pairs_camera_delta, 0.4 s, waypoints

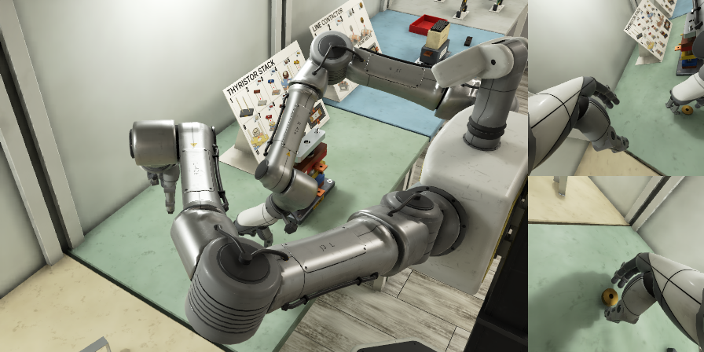R -33 191 1302, 0 79 62, -99 -9 11, 50, tips 13 17 134, 26 84 136, 7 84 136, -11 43 71. L -198 37 1089, 0 79 62, 25 60 -76, 69, tips 12 -8 134, 26 -93 136, 7 -93 135, -11 -44 71. Base. Camera 987, 0 -79 -62

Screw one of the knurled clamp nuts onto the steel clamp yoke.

R: position x=+0 y=+10 z=+8 rotation rx=+0.0 ry=+0.0 rz=+0.1 grip=-15 thumb thumb_x=+1 thumb_y=+6 thumb_z=+0 index index_x=+0 index_y=-11 index_z=+0 middle middle_x=+0 middle_y=-10 middle_z=+0 ring ring_x=+0 ring_y=+0 ring_z=-1 | L: position x=+0 y=+0 z=+0 rotation rx=+0.2 ry=-0.4 rz=+0.1 grip=-1 thumb thumb_x=+0 thumb_y=+0 thumb_z=+0 index index_x=+0 index_y=+0 index_z=+0 middle middle_x=+0 middle_y=+0 middle_z=+0 ring ring_x=+0 ring_y=+0 ring_z=+0 | base forward=+0 left=+0 turn_left=+0.0
